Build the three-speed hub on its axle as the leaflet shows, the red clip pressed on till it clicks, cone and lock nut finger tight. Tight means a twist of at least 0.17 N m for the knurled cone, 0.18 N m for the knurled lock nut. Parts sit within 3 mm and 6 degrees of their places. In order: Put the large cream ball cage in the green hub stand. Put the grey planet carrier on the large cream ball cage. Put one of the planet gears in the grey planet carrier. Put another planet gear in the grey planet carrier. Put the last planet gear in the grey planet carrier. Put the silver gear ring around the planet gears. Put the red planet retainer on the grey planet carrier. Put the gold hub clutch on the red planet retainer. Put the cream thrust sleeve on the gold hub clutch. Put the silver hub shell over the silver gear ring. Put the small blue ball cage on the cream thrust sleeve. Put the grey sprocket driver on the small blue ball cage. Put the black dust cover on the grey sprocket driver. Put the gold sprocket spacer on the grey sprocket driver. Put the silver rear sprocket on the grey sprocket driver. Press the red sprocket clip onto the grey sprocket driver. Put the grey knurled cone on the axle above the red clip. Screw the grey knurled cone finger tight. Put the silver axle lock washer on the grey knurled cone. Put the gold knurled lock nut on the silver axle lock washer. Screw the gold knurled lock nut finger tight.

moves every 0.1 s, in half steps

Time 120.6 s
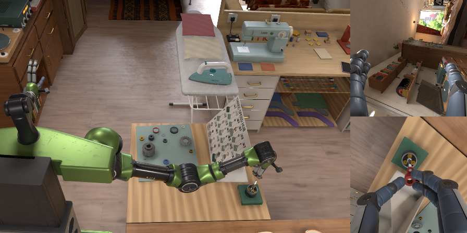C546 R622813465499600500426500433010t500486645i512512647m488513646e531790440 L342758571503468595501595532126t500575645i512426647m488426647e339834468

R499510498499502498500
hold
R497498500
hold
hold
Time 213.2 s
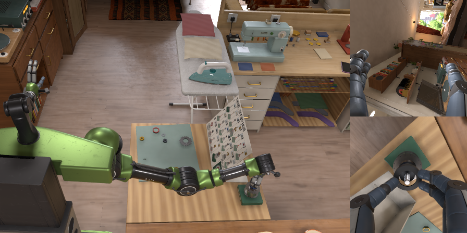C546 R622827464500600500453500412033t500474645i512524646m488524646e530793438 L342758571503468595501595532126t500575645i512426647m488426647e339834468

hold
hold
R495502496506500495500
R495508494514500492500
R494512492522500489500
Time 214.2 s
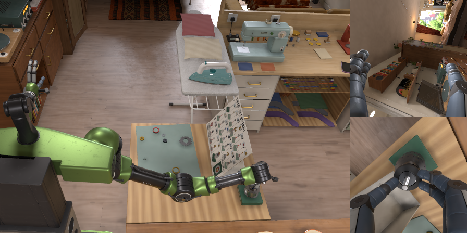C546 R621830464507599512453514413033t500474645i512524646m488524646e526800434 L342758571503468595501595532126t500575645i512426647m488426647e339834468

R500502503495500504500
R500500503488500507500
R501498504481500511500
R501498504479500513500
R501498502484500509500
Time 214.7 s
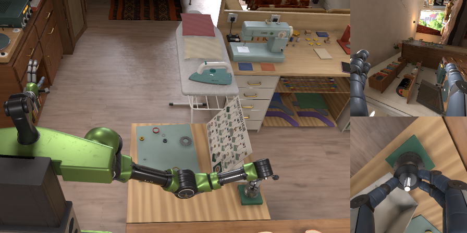C546 R622831465501600504453504412033t500474645i512524646m488524646e529796436 L342758571503468595501595532126t500575645i512426647m488426647e339834468

R499498498
hold
R496498498
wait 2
R499504498
R499510498
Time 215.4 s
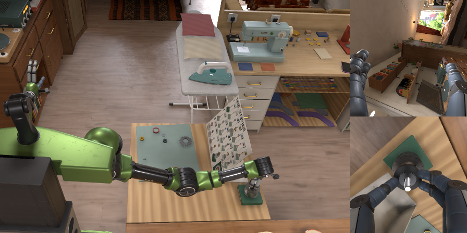C546 R622831465500600501453501412033t500474645i512524646m488524647e530794438 L342758571503468595501595532126t500575645i512426647m488426647e339834468

R498514497
R498512497
R498508497
hold
Rt500503500i500498500m500498500
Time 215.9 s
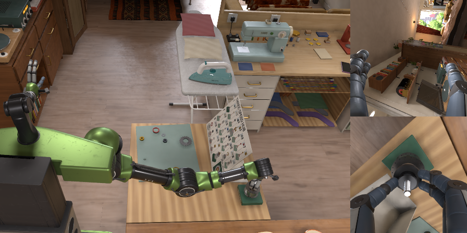C546 R622833465500600501453501412033t500474645i512524646m488524647e529795437 L342758571503468595501595532126t500575645i512426647m488426647e339834468

Rt500498500i500502500m500502500
R497498500t500496500i500505500m500505500
Rt500495500
hold
hold
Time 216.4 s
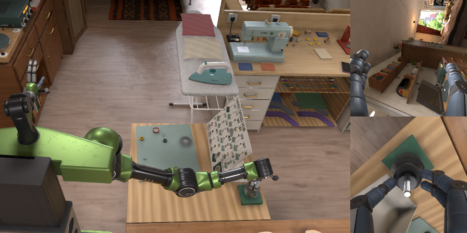C546 R622834465500600501453501412042t500470645i512528646m488529647e529795437 L342758571503468595501595532126t500575645i512426647m488426647e339834468

hold
hold
R499480498
R498462497
R499438498
R495426496t500502500i500498500m500498500
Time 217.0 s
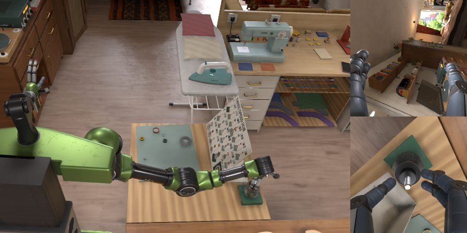C546 R622828465500600501453501412042t500470645i512529646m488529647e530794438 L342758571503468595501595532126t500575645i512426647m488426647e339834468

R479424488500498500500t500505499i500496499m500496499
R456434477500494500500t500502500i500498500m500498500
R421458466500490500500t500506499i500496499m500495499
R392480460500488500500t500499501i500501501m500501501
R370500461498486501500
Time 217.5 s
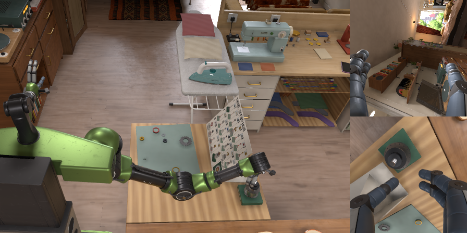C546 R611819460501600501457501410035t500474645i512526646m488526646e527799436 L342758571503468595501595532126t500575645i512426647m488426647e339834468

R358512465498486501500
R352520477500488503500m500501500
R349524487500488503500
R350526501500488503500
R351530510500490503500
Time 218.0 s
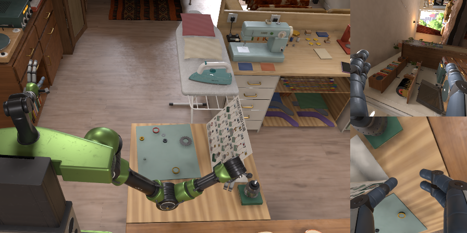C546 R583823457501600501464501407038t500472646i512527647m488527647e511818433 L342758571503468595501595532126t500575645i512426647m488426647e339834468

R353532523500490503500
R355534532500490503500
R359534544500488503500
R364536555500484503500
R371538564501482502500
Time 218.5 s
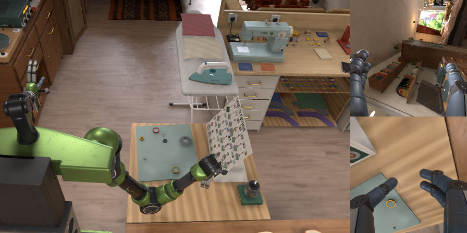C546 R557829464501600500472500404038t500472646i512527647m488527647e491831435 L342758571503468595501595532126t500575645i512426647m488426647e339834468

R375540574501480502500
R384542582501478502500
R390544590500478500500
R399548596500480500500
R406552601500480500500
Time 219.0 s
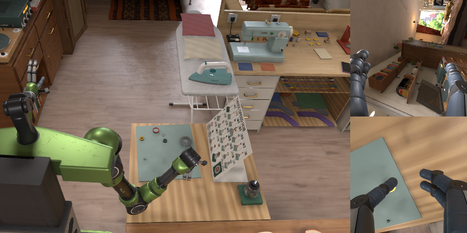C546 R536838481501600500485500401038t500472646i512527647m488527647e474838437 L342758571503468595501595532126t500575645i512426647m488426647e339834468

R417560603501482502500
R430568601501482502500
R449574579501486502500
R467574556502488499500
R482556530502492499500
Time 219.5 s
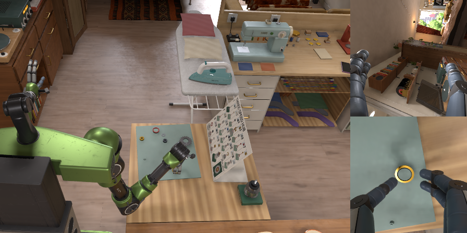C546 R525851497500600499495499400038t500472646i512527647m488527647e464840438 L342758571503468595501595532126t500575645i512426647m488426647e339834468

R491532514
hold
hold
hold
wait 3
R499502498
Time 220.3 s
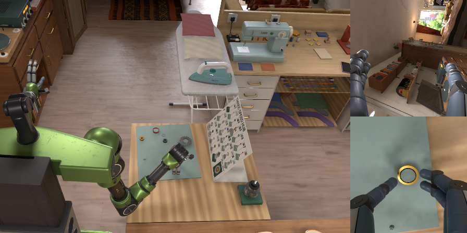C546 R524854498500600500497500400038t500472646i512527647m488527647e462840437 L342758571503468595501595532126t500575645i512426647m488426647e339834468

R500506500
R500512500
R500514500
R499514498
R499510498
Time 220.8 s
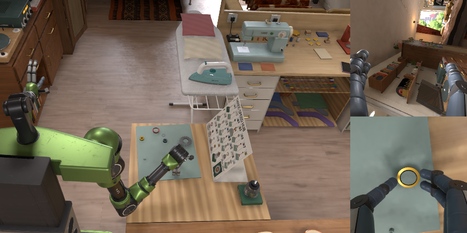C546 R524856499500600500497500400038t500472646i512527647m488527647e462840436 L342758571503468595501595532126t500575645i512426647m488426647e339834468

hold
R499502498
hold
Rt500504500i500496500m500495500
Rt500505500i500495500
Rt500505500i500495500m500494500
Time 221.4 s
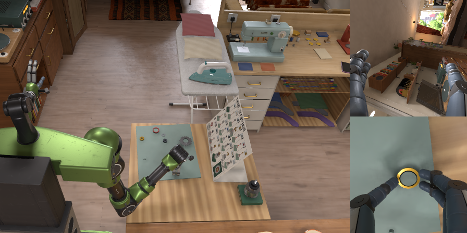C546 R524857499500600500497500400032t500475646i512524647m488524647e461840436 L342758571503468595501595532126t500575645i512426647m488426647e339834468

Rt500505500i500495500m500494500
Rt500501500i500495500m500498500
Rt500503499i500497499m500497499
Rt500506499i500496499m500495499
Rm500496499
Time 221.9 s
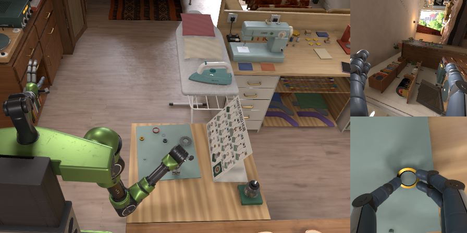C546 R524857499500600500497500400023t500480645i512520647m488520647e461840436 L342758571503468595501595532126t500575645i512426647m488426647e339834468

Rt500504499
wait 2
R499490498
R500478497
R501462494500502500500
R505450486500504500500
R514438468500508500500
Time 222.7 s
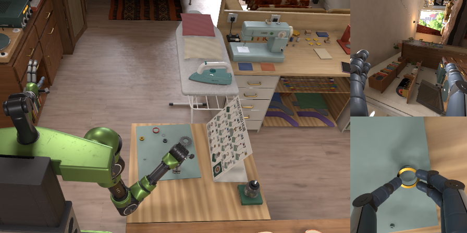C546 R525852498500600500495500400023t500480645i512520647m488520647e463840437 L342758571503468595501595532126t500575645i512426647m488426647e339834468

R525432447500510500500
R542430422500514500500
R558430403500516500500
R575434393500518500500
R587438392498520501500
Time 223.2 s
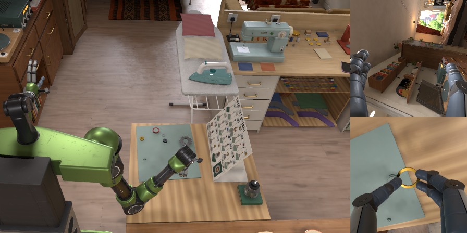C546 R534839483500600501486501401023t500480645i512520647m488520647e470839437 L342758571503468595501595532126t500575645i512426647m488426647e339834468

R598444396498520501500
R607448402498522501500
R614450409500522500500
R620452417500522500500
R627454427499518498500
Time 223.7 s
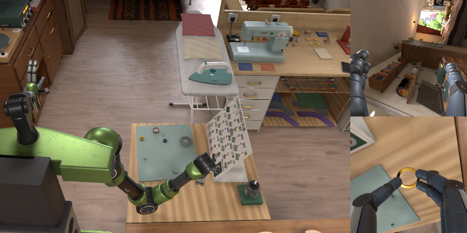C546 R553831467499600501474501404023t500480645i512520647m488520647e487833435 L342758571503468595501595532126t500575645i512426647m488426647e339834468

R633456438499514498500
R638458449499512498500
R642460461499510498500
R646462473499510498500
R647464484499508498500
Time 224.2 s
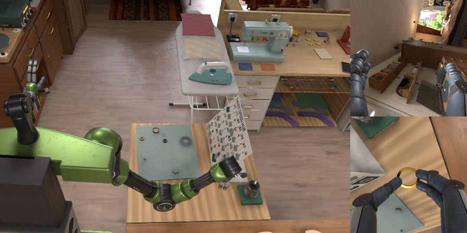C546 R583823457499600500465500406023t500480645i512520647m488520647e507821433 L342758571503468595501595532126t500575645i512426647m488426647e339834468

R646466497500510497500
R646470510500510497500
R639474520500512497500
R629480527500510497500
R611486533500510497500
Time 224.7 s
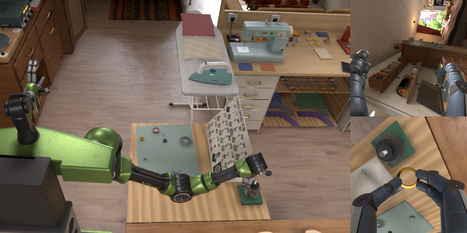C546 R609818460498600500459499409023t500480645i512520647m488520647e525802435 L342758571503468595501595532126t500575645i512426647m488426647e339834468

R594494533500510497500
R568508529499508496500
R547524523499506496500
R526536516500504497500
R511542509
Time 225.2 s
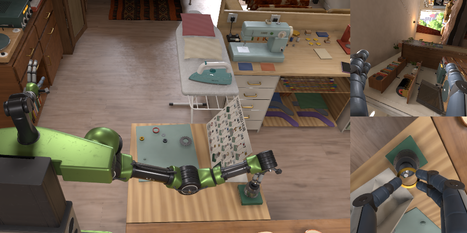C546 R621821464499600500455499411023t500480645i512520647m488520647e532790438 L342758571503468595501595532126t500575645i512426647m488426647e339834468

R502546503
R498546501
R497534500
R497520500500500497500
hold
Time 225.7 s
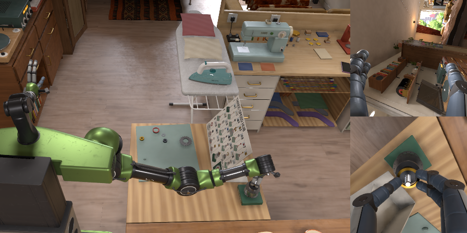C546 R622828465500600500454500411023t500480645i512520647m488520647e531793438 L342758571503468595501595532126t500575645i512426647m488426647e339834468

hold
hold
hold
R498498497506500495500
R496500495514500492500
R495502494521500487500
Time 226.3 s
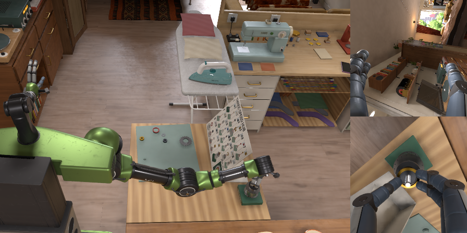C546 R621829465502600503454503411023t500480645i512520647m488520647e529795437 L342758571503468595501595532126t500575645i512426647m488426647e339834468

R494504492521500487500
R495506494517500490500
R496508495
R499504498
R500502500500500500500
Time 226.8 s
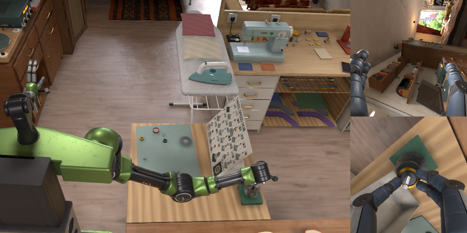C546 R621830464508599512455515412023t500480645i512520647m488520647e526800434 L342758571503468595501595532126t500575645i512426647m488426647e339834468

R500500503494500505500
R501498504488500507500
R501498504481500509500
R501498504480500510500
R500498500483500507500
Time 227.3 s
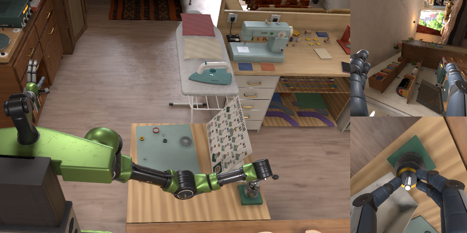C546 R622830465504600505454506411023t500480645i512520647m488520647e528797436 L342758571503468595501595532126t500575645i512426647m488426647e339834468

R497500500
hold
hold
hold
Rt500503499
Rt500501499i500499499m500498499
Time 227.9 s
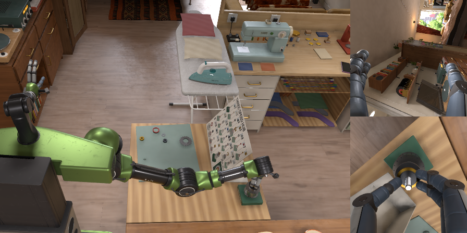C546 R622831465501600500454501411023t500480645i512520647m488520647e529795438 L342758571503468595501595532126t500575645i512426647m488426647e339834468

Rt500498500i500501500m500501500
Rt500496500i500504500m500504500
Rt500495501
Rt500497501
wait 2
R499484498
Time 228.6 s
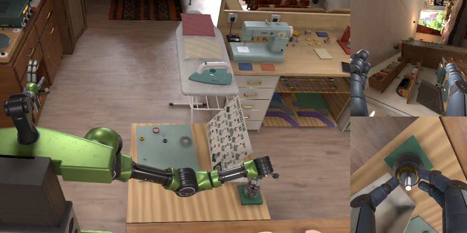C546 R621831465501600500454501411032t500475646i512524647m488524647e529795438 L342758571503468595501595532126t500575645i512426647m488426647e339834468

R499470498
R499452498
R498440497t500496500i500503500m500504500
R495424496500498500500t500488500i500512500m500512500
R486410495500494500500t500481500i500519500m500519500
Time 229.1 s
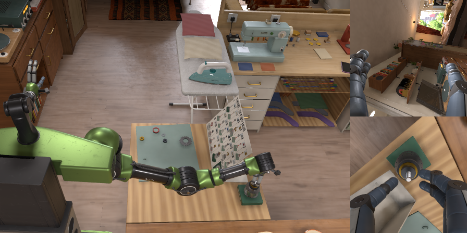C546 R622823465502600500455501411040t500471646i512527647m488528647e531792438 L342758571503468595501595532126t500575645i512426647m488426647e339834468

R460404492500492500500
R427406489501492502500
R393426486
R370450488500498503500
R356476496500504503500
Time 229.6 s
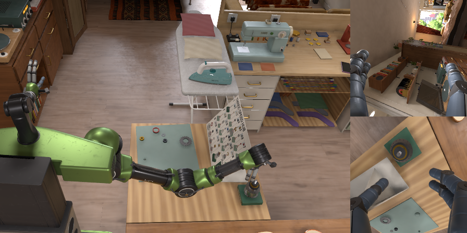C546 R609807463502600501458501409070t500456646i512543647m488543647e528797437 L342758571503468595501595532126t500575645i512426647m488426647e339834468

R349492507500508503500
R346504516500512503500
R347512525500514503500
R351520537500516503500
R355524546500518503500
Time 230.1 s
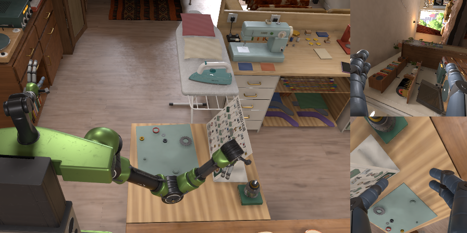C546 R581808466502600500452501412070t500456646i512543647m488543647e514815439 L342758571502468595501595532126t500575645i512426647m488426647e339834468

R362530559500518503500
R369532568500514503500
R382534576500498503500
R395534580500480503500
R407536583501464502500
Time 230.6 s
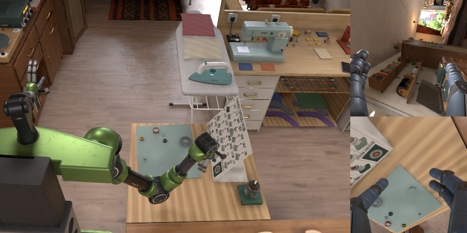C546 R557814479501600500448500415070t500456646i512543647m488543647e498826445 L342758571503468595501595532126t500575645i512426647m488426647e339834468

R416538589501454502500
R426538596501450502500
R432540604500448500500
R441544612500448500500
R449546619500448500500
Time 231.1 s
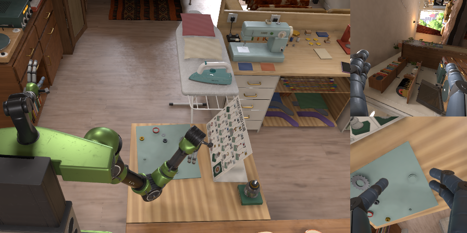C546 R543821498501600500477500403070t500456646i512543647m488543647e489829451 L342758571503468595501595532126t500575645i512426647m488426647e339834468

R456550626501450502500
R465552632501452502500
R475554635501454502500
R483556636503458500500
R492560635503460500500
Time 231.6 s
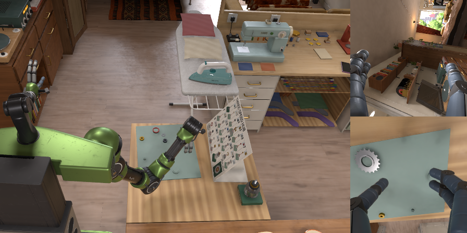C546 R537832523500600499509499400070t500456646i512543647m488543647e487827460 L342758571503468595501595532126t500575645i512426647m488426647e339834468

R500564632503464500500
R509570627502468499500
R513576617502472499500
R516580593502476499500
R512576563502482499500
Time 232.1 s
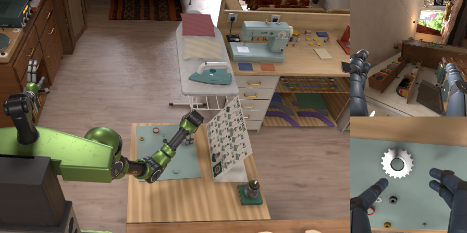C546 R538845546499600499530499405070t500456646i512543647m488543647e489820471 L342758571503468595501595532126t500575645i512426647m488426647e339834468

R508556534502488499500
R503532515
hold
hold
hold
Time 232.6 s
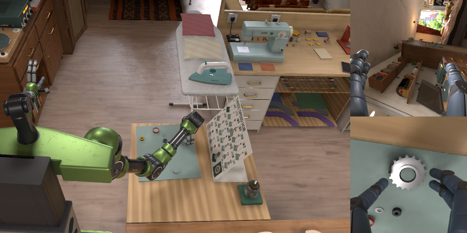C546 R539853551500600499535499406070t500456646i512543647m488543647e490819473 L342758570503468595501595532126t500575645i512426647m488426647e339834468

hold
hold
R499502498
R500506500502500499500
R500514500
R500520500
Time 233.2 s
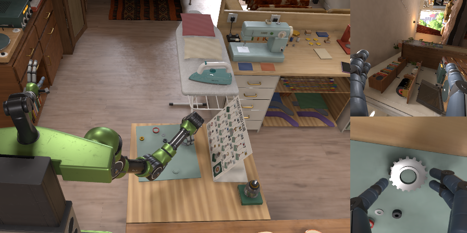C546 R539854551500600500535500406070t500456646i512543647m488543647e489819472 L342758571503468595501595532126t500575645i512426647m488426647e339834468

R499520498
R499514498
hold
hold
hold
Rt500504500i500496500m500496500
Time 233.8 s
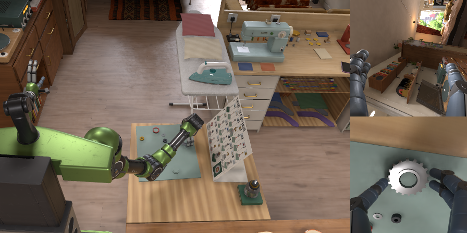C546 R540857551500600500535500406070t500456646i512543647m488543647e489820472 L342758571503468595501595532126t500575645i512426647m488426647e339834468

Ri500495500m500495500
Rt500504500i500495500m500495500
Rt500505500i500495500m500495500
Rt500505500i500495500m500495500
Rt500505500i500495500m500495500
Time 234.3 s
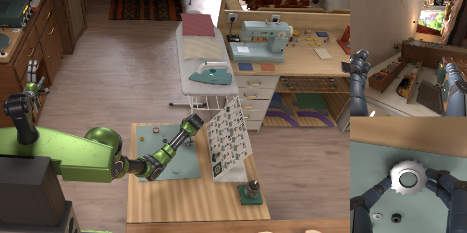C546 R540857551500600500535500406057t500462646i512536647m488536647e489820472 L342758571503468595501595532126t500575645i512426647m488426647e339834468

Rt500505500i500495500m500495500
Rt500506500i500499500m500495500
Rt500506500m500495500
Rt500503499i500498499m500498499
Rt500506498i500495499m500495499
Rt500509498i500492499m500492499
Rt500510498m500492499
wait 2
R499490498
R498478497
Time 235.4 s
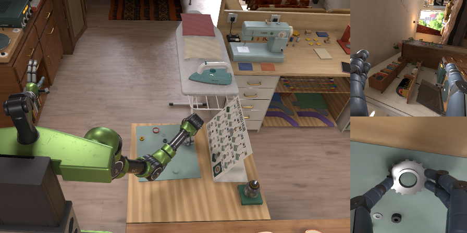C546 R540857551500600500535500406052t500465646i512534647m488535647e489820472 L342758571503468595501595532126t500575645i512426647m488426647e339834468

R497464492501502502500
R494450485501506502500
R490442463500510500500
R485438439500514500500
R483440409500518500500
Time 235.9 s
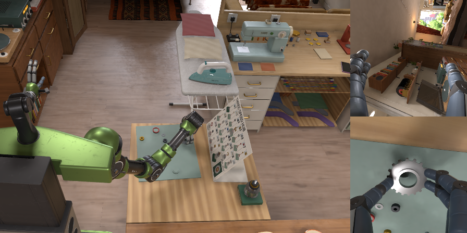C546 R539849547500600500531500405052t500465646i512534647m488535647e489821470 L342758571503468595501595532126t500575645i512426647m488426647e339834468

R483440386500522500500
R486444369500524500500
R493448359500524500500
R501452356498526501500
R510454354498526501500
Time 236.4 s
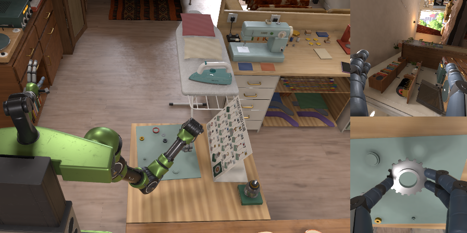C546 R537838524500600501516501401052t500465646i512534647m488535647e485829458 L342758570503468595501595532126t500575645i512426647m488426647e339834468

R521456356498528501500
R531458356498530501500
R543460359498530501500
R554462364498532501500
R566462370498532501500
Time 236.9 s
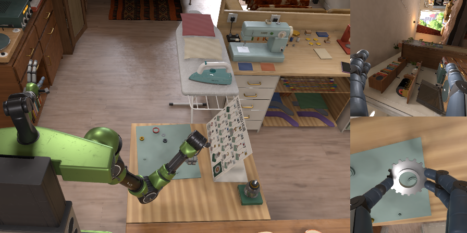C546 R543831498500600501497501400052t500465646i512534647m488535647e486831448 L342758571503468595501595532126t500575645i512426647m488426647e339834468

R577462375497532500500
R588464383497530500500
R600464392499526498500
R611466404500522500500
R618468414500518500500
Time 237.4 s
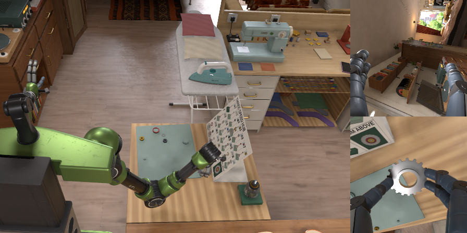C546 R561825476500600501478501402052t500465646i512534647m488535647e497827441 L342758571503468595501595532126t500575645i512426647m488426647e339834468

R626470425500516500500
R632470436499514498500
R635472448499514498500
R641474459499516498500
R644478469500518497500
